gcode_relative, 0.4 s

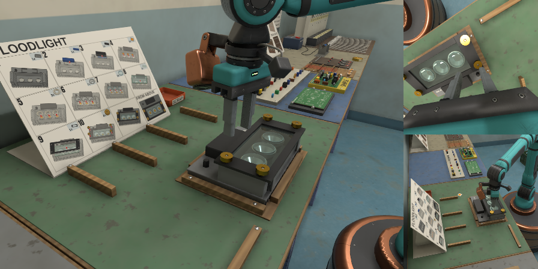R 404 533 152, 0 0 -100, -5 100 0, 40. Camera 86 911 388, 66 -59 -47, -65 -76 4

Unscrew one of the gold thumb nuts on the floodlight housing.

G91 G1 X0.1 Y0.3 Z-3.7 A0.0 B-0.4 C0.5 S40.0
